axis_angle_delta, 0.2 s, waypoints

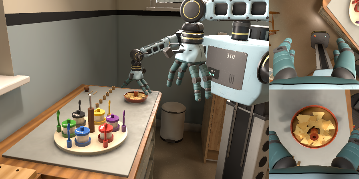R 212 -553 71, 0 0 -100, -40 92 0, 112, tips 19 -95 113, 19 93 114, -19 94 113, -19 -93 114. L 411 139 335, 0 0 -100, 0 -100 0, 112, tips 19 66 131, 19 -66 131, -19 -66 131, -19 66 131. Base. Camera 864 659 561, -44 -83 -33, -89 46 2

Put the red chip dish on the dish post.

right position: -0.1 -0.1 -2.5; rotation: 0.01 0.08 1.00 0.2; thumb: 0.0 0.0 0.0; index: 0.0 0.1 0.0; middle: 0.0 -0.1 0.0; ring: 0.0 -0.1 -0.1
left position: 0.0 0.0 0.0
base: 0.0 0.0 0.0
